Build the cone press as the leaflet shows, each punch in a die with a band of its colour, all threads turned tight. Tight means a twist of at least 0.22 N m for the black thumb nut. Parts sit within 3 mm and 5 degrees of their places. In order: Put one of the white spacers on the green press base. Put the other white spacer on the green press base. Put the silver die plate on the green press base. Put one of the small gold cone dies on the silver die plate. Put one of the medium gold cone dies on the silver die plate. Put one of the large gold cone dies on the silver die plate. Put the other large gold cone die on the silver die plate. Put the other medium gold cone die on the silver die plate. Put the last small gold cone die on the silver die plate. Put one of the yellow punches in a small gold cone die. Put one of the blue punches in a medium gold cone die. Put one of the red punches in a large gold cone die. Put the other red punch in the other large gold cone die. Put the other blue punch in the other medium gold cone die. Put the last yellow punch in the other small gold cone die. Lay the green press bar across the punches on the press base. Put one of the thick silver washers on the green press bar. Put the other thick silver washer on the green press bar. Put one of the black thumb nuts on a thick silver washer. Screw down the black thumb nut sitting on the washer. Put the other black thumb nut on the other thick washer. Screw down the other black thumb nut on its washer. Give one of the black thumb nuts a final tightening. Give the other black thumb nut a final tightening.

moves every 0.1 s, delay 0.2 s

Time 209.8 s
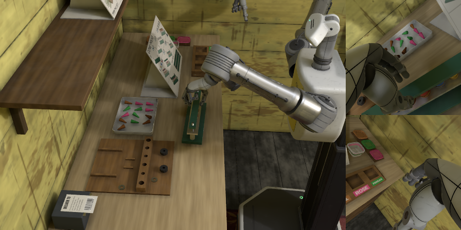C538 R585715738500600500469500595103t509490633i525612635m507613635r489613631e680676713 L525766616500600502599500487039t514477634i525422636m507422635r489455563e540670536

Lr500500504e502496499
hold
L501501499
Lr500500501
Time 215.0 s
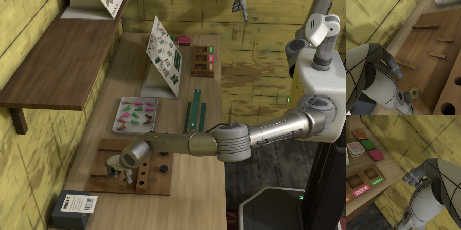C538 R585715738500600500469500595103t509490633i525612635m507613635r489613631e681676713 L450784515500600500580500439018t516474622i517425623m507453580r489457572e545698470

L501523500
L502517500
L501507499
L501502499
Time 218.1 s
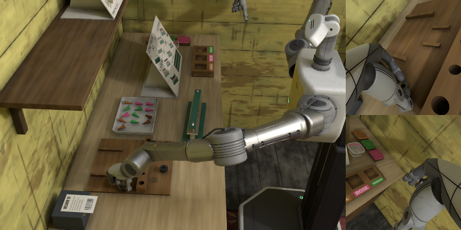C538 R585715738500600500469500595103t509490633i525612635m507613635r489613631e681676713 L450795515500600500580500440006t517465623i518431624m507453569r489455561e542704472

L501485500t500491497m500499500
L501478500t500491497
L503467501500499500500t500491497e505478499
L506458504500497499500t500491497
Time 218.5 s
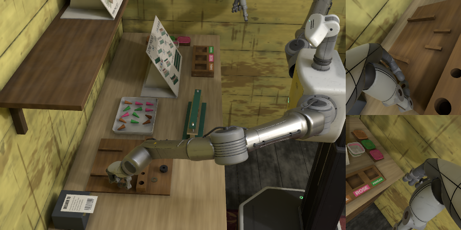C538 R585715738500600500469500595103t509490633i525612635m507613635r489613631e681676713 L450791515500600500580500440007t517465623i518431624m507452568r489453560e543702471

L515457513500495500500t500491497
L525465523500494500500t500491497
L532475530500493500500t500491497e513464502
L536484534500493499500t500491497e511478498
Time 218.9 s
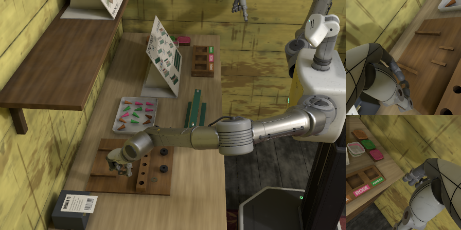C538 R585715738500600500469500595103t509490633i525612635m507613635r489613631e681676713 L452775517500600500582500443007t517465623i518431624m507451568r489453560e547690470

L539492535500493499500t500491497e509491493
L539496536501493500500t500491497e505498494
L539499537501493500500t500491497i502509497
L539499536501494499500t500491497
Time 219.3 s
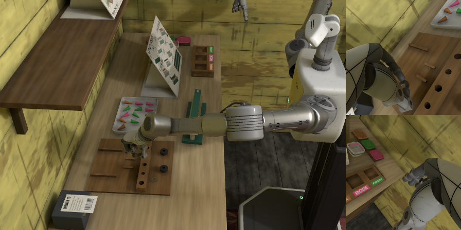C538 R585715738500600500469500595103t509490633i525612635m507613635r489613631e680676713 L469766533500600499588500452007t517465623i518431624m507451568r489453560e553680468

L539498537501494499500t500491497
L539498537500494500500t500491497
L539499536500494500500t500491497e491495516
L539499536500495499500t500491497e490492520
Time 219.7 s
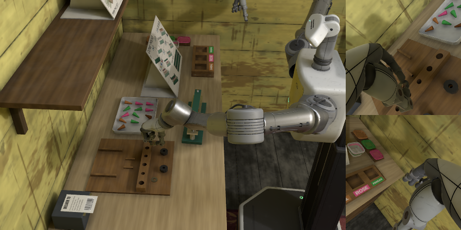C538 R585715738500600500469500595103t509490633i525612635m507613635r489613631e680676713 L483765547500600500592500460007t517465623i519431624m507451568r489453560e552681468

L539498536500495499500t500491497e488493524
L539498536500494500500t500491497e487493528
L539500536500493500500t500491497e486493533
L538501536500493499500t500491497e485494538
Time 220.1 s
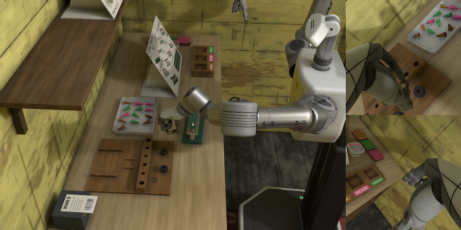C538 R585715738500600500469500595103t509490633i525612635m507613635r489613631e680676713 L499764563500600500595500468007t517465623i519431624m507451568r489453560e547679476

L536503534500493499500t500491497e486494541
L533506531500494500500t500491497e487496541
L524511521500496500500t500491497e489503531
L514513511t500491497e492506518
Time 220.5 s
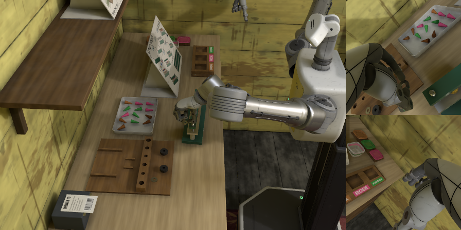C538 R585715738500600500469500595103t509490633i525612635m507613635r489613631e680676713 L516764581500600500598500479007t517465623i519431624m507451568r489453560e540677496

L506510503t500491497e497502509
Lt500491497e499501502
Lt500491497
Lt500491497
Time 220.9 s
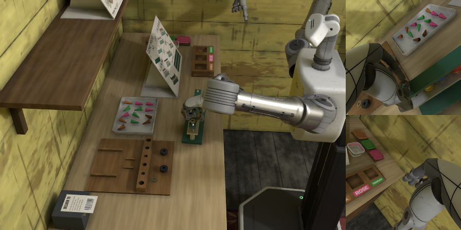C538 R585715738500600500469500595103t509490633i525612635m507613635r489613631e680676713 L521768585500600500598500482007t517465623i519431624m507451568r489453560e537679501

L501501499501500500500t500491497
L501503498503500501500t500491497
L502504497505500502500t500491497
L502505497504500502500t500491497
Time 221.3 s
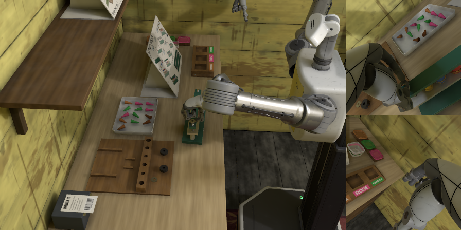C538 R585715738500600500469500595103t509490633i525612635m507613635r489613631e680676713 L521768585500600500598500482007t517465623i519431624m507451568r489453560e537679500

L502506498t500491497
L501507499t500491497
L501507499t501491497i501509496
L501505499t501491497
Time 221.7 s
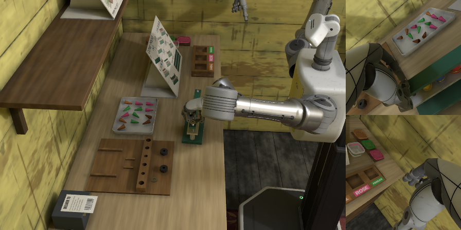C538 R585715738500600500469500595103t509490633i525612635m507613635r489613631e680676713 L521770585498600505598503482007t517465623i519431624m507451568r489453560e536683498

Lt501491497
Lt500491497
Lt500491497
Lt500494498i500507497
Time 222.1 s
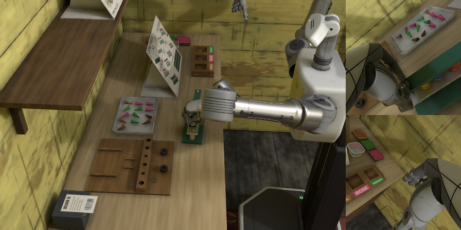C538 R585715738500600500469500595103t509490633i525612635m507613635r489613631e680676713 L522772585498600505598503482007t517465623i519431624m507451568r489453560e536685498

L500501499t500498499i500502499
Lt500501500i500499500
L501502499
L501500499t500501500i500498500
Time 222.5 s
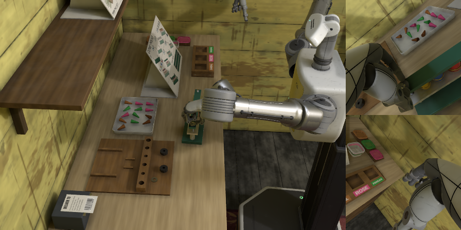C538 R585715738500600500469500595103t509490633i525612635m507613635r489613631e680676713 L521772585498600505598503482007t517465623i518431624m507451568r489453560e536685498

L501491499t500504500i500497500m500501504r500502503e504488500
L500482497t499507500i499494500m500501506r500503507e508481495
L493479486500505500500t499508500i499494500m500500506r500503507e514482478
L485482475500510500500i499497500m500500507r500502507e519487460
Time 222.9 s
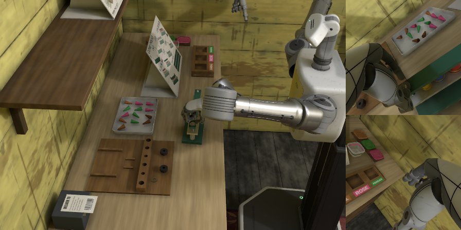C538 R585715738500600500469500595103t509490633i525612635m507613635r489613631e680676713 L521768585498600505598503482012t517468622i518428624m507452571r489455563e537681497

L481491469500514500500m500500506r500501505e520495454
L480499468500517500500m500501505e520501456
L478503467499519500500
L476505464499519500500
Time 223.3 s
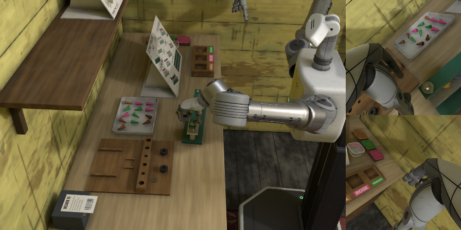C538 R585715738500600500469500595103t509490633i525612635m507613635r489613631e680676713 L514764574499600505593503463019t516474623i517425624m507452579r489457570e545679480

L474506460500518500500
L472507456500518500500
L472509455499519500500e519486485
L473509456499519500500e514480497
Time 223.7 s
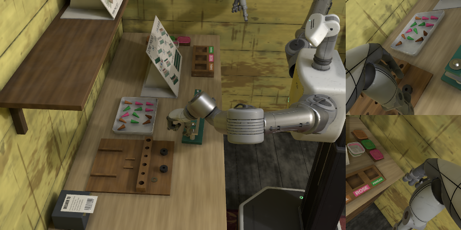C538 R585715738500600500469500595103t509490633i525612635m507613635r489613631e680676713 L505766560500600504582502442019t516474622i517425624m507453580r489457571e552680468

L478507465499515500500e507480505
L483505474499512501500e501478514
L485505477499511501500e498483515
L484507476498512501500e497507499
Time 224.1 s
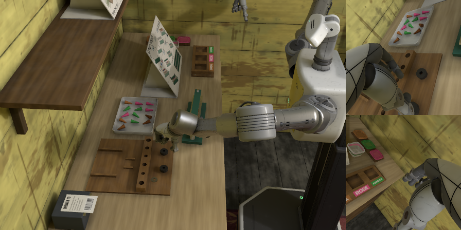C538 R585715738500600500469500595103t509490633i525612635m507613635r489613631e680676713 L494769543501600503565501424019t516474622i517425624m507453580r489457571e558675464

L484510475498516501500e497535480
L484515471499518500500e495547477
L483521469499517500500
L487523477499514500500
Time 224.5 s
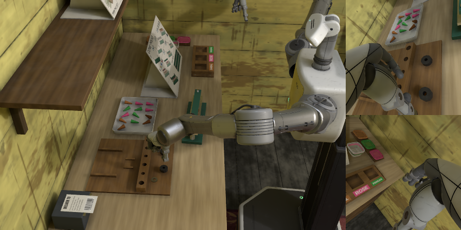C538 R585715738500600500469500595103t509490633i525612635m507613635r489613631e680676713 L487772533500600501549501413019t516474622i517425624m507453580r489457571e557678463

L493523487500511500500
L498516495500507500500
L500508498
hold
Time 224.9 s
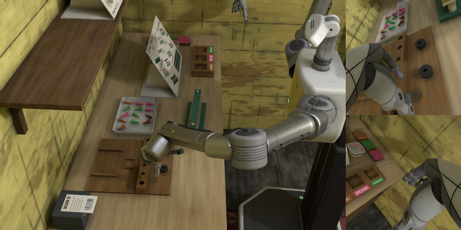C538 R585715738500600500469500595103t509490633i525612635m507613635r489613631e680676713 L482782524501600501531501405019t516474622i517425624m507453580r489457571e554695459

hold
hold
L501509500
L501518501
L501525500
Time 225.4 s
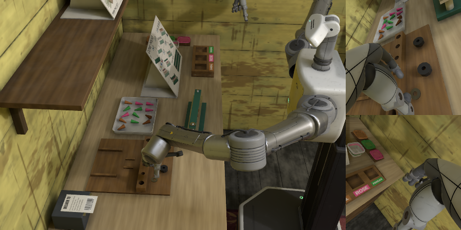C538 R585715738500600500469500595103t509490633i525612635m507613635r489613631e680676713 L482782524500600500530500405019t516474622i517425624m507453580r489457571e554696459

L501527500e493511505
L501522500500500501500e494507505
L501515499
L502508499
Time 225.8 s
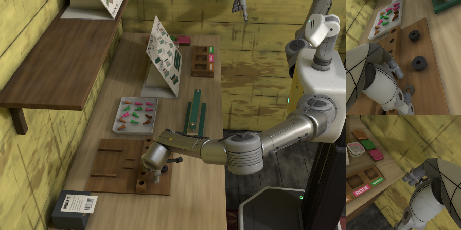C538 R585715738500600500469500595103t509490633i525612635m507613635r489613631e680676713 L482791525501600500530500405019t516474622i517425624m507453580r489457571e552700460

hold
hold
hold
Lt501496500i501504500
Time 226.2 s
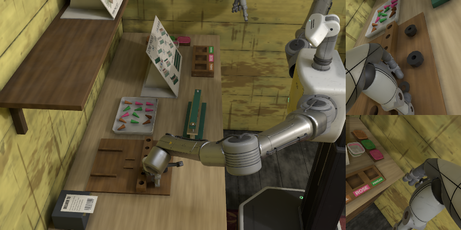C538 R585715738500600500469500595103t509490633i525612635m507613635r489613631e681676713 L482795525500600500530500405019t516474622i517425624m507453580r489457571e551701460

L501501499t501495500i501505500
Lt501494500
Lt501495500i500505500
Lt501495500i500505500
Lt501495500
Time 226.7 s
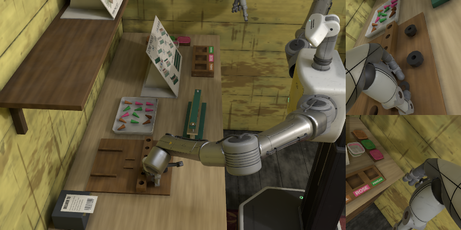C538 R585715738500600500469500595103t509490633i525612635m507613635r489613631e680676713 L482795525500600500530500405011t516469623i518429623m507453580r489457571e551702460

Lt500499500i500501500
Lt500496499i500503499
Lt501493497i501506497m500500497r500499497
Lt501491497i502508497r500500497
L500500500t501491497m500500496r500500497
Lt501491497m500500497r500500497
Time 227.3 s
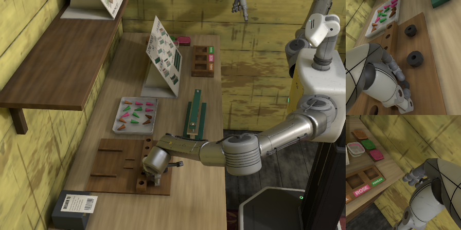C538 R585715738500600500469500595103t509490633i525612635m507613635r489613631e680676713 L482795525500600500530500405008t517466623i518431624m507453578r489456569e551701460

L501499500t501491497i501509496m500500497r500500497
L501497499t501491497m500500497r500500497
L501494499t501491497m500500497r500499497
L501491499
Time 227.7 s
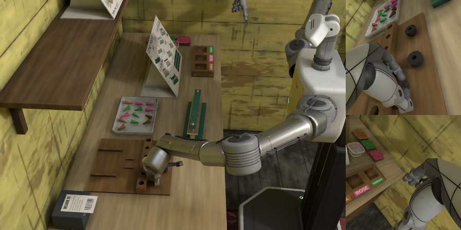C538 R585715738500600500469500595103t509490633i525612635m507613635r489613631e680676713 L482795525500600500530500405008t517466623i519431624m507453575r489456566e551701460

L501485500t501491497m500500497r500499497
L501478500
L501467500500498500500t501491497m500500497r500499498e507479499
L502457503500495500500
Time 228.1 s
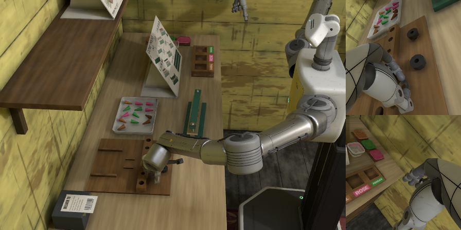C538 R585715738500600500469500595103t509490633i525612635m507613635r489613631e680676713 L482790525500600500530500405008t517466623i518431624m507453571r489455563e552699460

L506454513500491500500t501491497m500499498r500498499
L511458525500489499500
L515468536500487500500e504457518
L518479543500485500500e500453529
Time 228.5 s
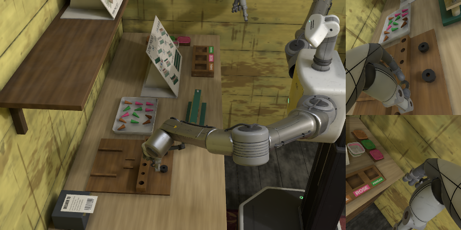C538 R585715738500600500469500595103t509490633i525612635m507613635r489613631e680676713 L482774527500600500537500407008t517466623i518431624m507453568r489454561e556689459

L520488547500486500500e496463530
L521494549500488500500e492486520
L522499549501489500500e488505512
L521501548501489500500
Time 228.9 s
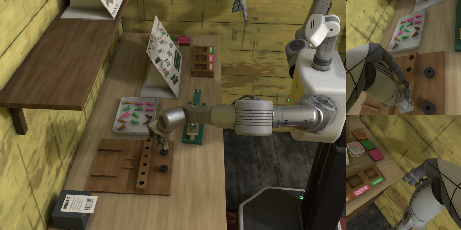C538 R585715738500600500469500595103t509490633i525612635m507613635r489613631e680676713 L490763547500600499556499417008t517466623i518431624m507452568r489453560e556671470

L521501549501489500500
L520501550501489500500
L521501550501489500500
L521501549501489500500e479506537
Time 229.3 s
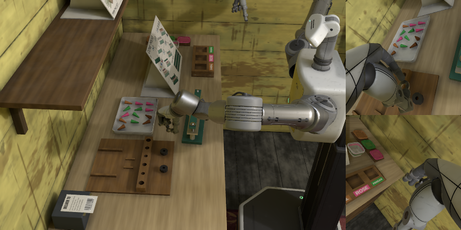C538 R585715738500600500469500595103t509490633i525612635m507613635r489613631e680676713 L497763566500600499567499426008t517466623i518431624m507452568r489453560e550675475

L521500549501489501500e481502543
L521500549501489501500e483500548
L520501548501489500500e486499551
L520500549501489500500e489498555
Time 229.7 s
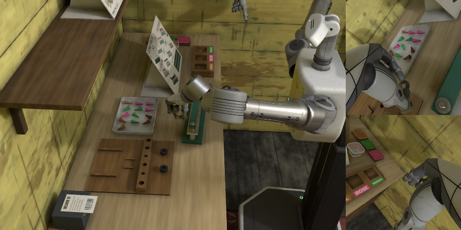C538 R585715738500600500469500595103t509490633i525612635m507613635r489613631e680676713 L507763590500600499579500439008t517466623i518431624m507452568r489453560e539678495

L521500549500490500500e492497557
L522500549500490500500e496497559
L521500548500489501500e501497560
L520501548500489501500e505498561
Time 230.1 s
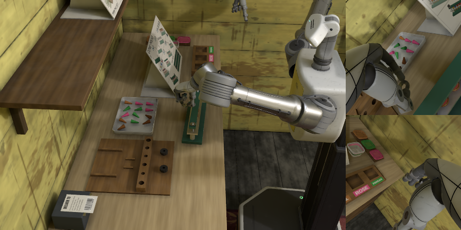C538 R585715738500600500469500595103t509490633i525612635m507613635r489613631e680676713 L514763609501600500587499451008t517466623i518431624m507452568r489453560e536678513

L521501549501489500500e508500561
L521503548501488500500e512502561
L519505545500488501500
L518508541500489501500
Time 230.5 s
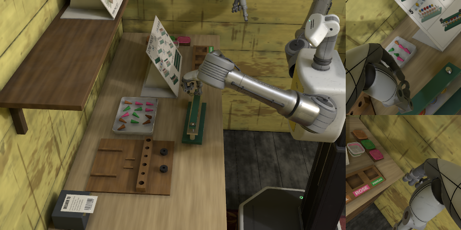C538 R585715738500600500469500595103t509490633i525612635m507613635r489613631e680676713 L523763633501600500595499468008t517466623i518431624m507452568r489453560e538678545

L513511529501493500500
L507513515501496500500
L503509504
hold
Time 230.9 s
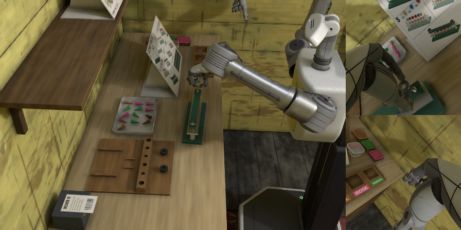C538 R585715739500600500469500595103t509490633i525612635m507613635r489613631e680676713 L529767648501600500598499481008t517466623i518431624m507452568r489453560e542683561

L501500499500500501500
L501500499
hold
hold
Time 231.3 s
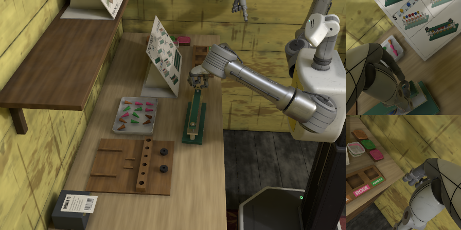C538 R585715738500600500469500595103t509490633i525612635m507613635r489613631e680676713 L529768649500600500598500482008t517466623i518431624m507452568r489453560e542683562

hold
L500500498
L500500498
hold
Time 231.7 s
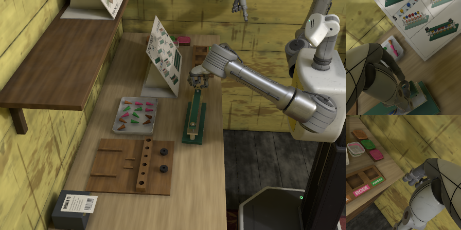C538 R585715738500600500469500595103t509490633i525612635m507613635r489613631e680676713 L529768649500600500598500482008t517466623i518431624m507452568r489453560e542683562

hold
L501503498500500501500
L502506498500500502500
L502507498
L501506498
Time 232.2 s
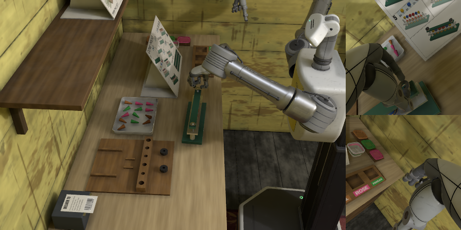C538 R585715738500600500469500595103t509490633i525612635m507613635r489613631e680676713 L529769648499600500598501482008t517466623i518431624m507452568r489453560e542683562

L501506498
L501505499
L501503499
hold
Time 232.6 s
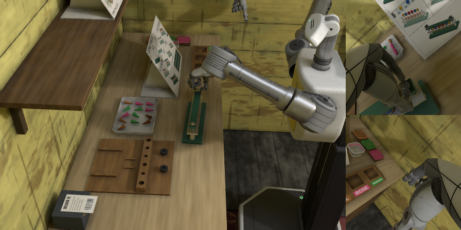C538 R585715738500600500469500595103t509490633i525612635m507613635r489613631e680676713 L529771648498600500598502482008t517466623i518431624m507452568r489453560e542685562

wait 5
L501501500t501496499i501505498
Lt500501500i500501500
L501502499i500499500
L501501498t500501500e502497502
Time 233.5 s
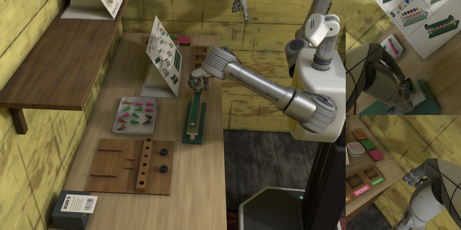C538 R585715738500600500469500595103t509490633i525612635m507613635r489613631e680676713 L529772648498600500598502482008t517466623i518431624m507452568r489453560e542685563

L501496499t500502500i500498500m500500501
L501489499t499505500i499495500m500501506r500502505
L501484499t499508500i499492500r500503507
L501481499t499509500i499492500m500500506r500503507
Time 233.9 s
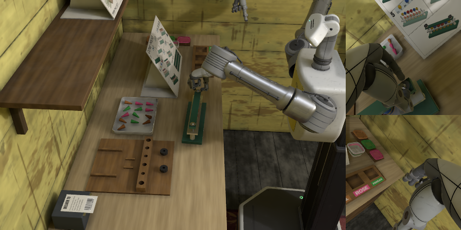C538 R585715738500600500469500595103t509490633i525612635m507613635r489613631e680676713 L529772649498600500598502482010t517467623i518430624m507452568r489453560e542684563

L501483498m500500506r500501506
L501488498m500500506
L501494499r500500503
hold
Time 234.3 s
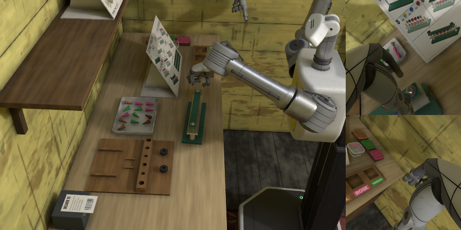C538 R585715738500600500469500595103t509490633i525612635m507613635r489613631e680676713 L529764648498600500598502482023t515476623i517422624m507453575r489457568e543680561

hold
hold
Li500499501m500500501
Lt499505506i500491508m499499513
Lt496517511i502479512m498485537
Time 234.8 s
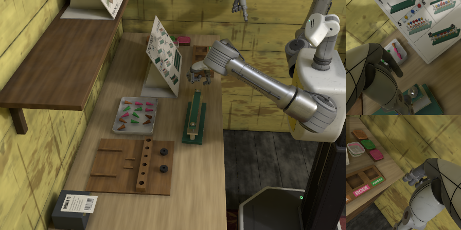C538 R585715738500600500469500595103t509490633i525612635m507613635r489613631e680676713 L529763649498600500598502482024t515478623i517421624m507453580r489457571e543680561

Lt495528510i505472509m499462550
Lt495525505i507478503m501439541
Li507489499m502454519
Lt499507499i504496499m501472503
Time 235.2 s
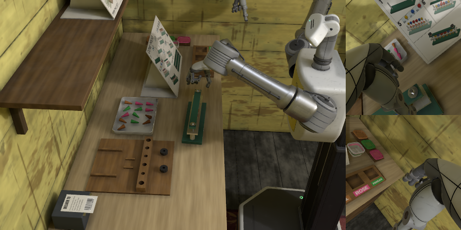C538 R585715738500600500469500595103t509490633i525612635m507613635r489613631e680676713 L529763649498600500598502482069t511498634i520395636m505430625r489457571e543680561

Lm500488499
Lt500502499
hold
L500497495t500498500i500506500m500507500
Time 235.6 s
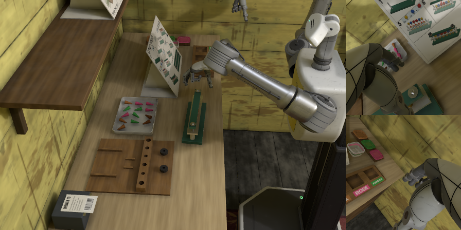C538 R585715738500600500469500595103t509490633i525612635m507613635r489613631e680676713 L529763649498600500598502482104t509509633i525388635m507389635r489457571e543680561

L497492489500499500500t501494501i500510501m500511501
L493489478501498500500t501491501i500512501m500513501e497488482
L488491465501496500500t502489500i500511500m500511500e494487472
L485495455500495500500t502489500i500511500m500511500e492489464
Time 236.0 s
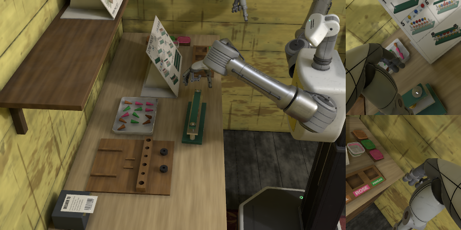C538 R585715738500600500469500595103t509490633i525612635m507613635r489613631e680676713 L528760646498600500599502483094t509506634i525396635m507396635r489457571e543678559

L483499451499495500500t502490500i500510500m500511500e491492461
L483501449499495499500t502490500i500510500m500511500e492494459
L483502449500495499500t502489500i500504500m500505500e494495458
L483502450500496500500t502491500i500504500m500505500
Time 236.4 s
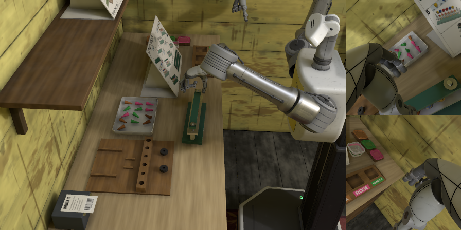C538 R585715738500600500469500595103t509490633i525612635m507613635r489613631e680676713 L522758627498600500599502489067t512493634i525409636m506410636r489457571e540674544

L483502450499496500500t501496500i500504500
L483502450499495500500t500497500
L483503449500495499500t500497500m500503499e501500456
L483503450500496500500t500500501m500501500e504498457
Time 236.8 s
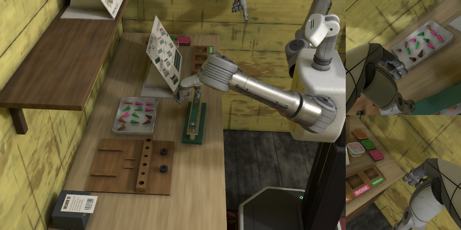C538 R585715738500600500469500595103t509490633i525612635m507613635r489613631e680676713 L514759603499600500600501497051t513483634i525416636m506416636r489457571e537673520

L483502450499496500500t500499500i500501500m500501500e506499458
L484502450499495500500m500499500e507502458
L483503450500495500500e509503458
L483503450500496500500e512502459
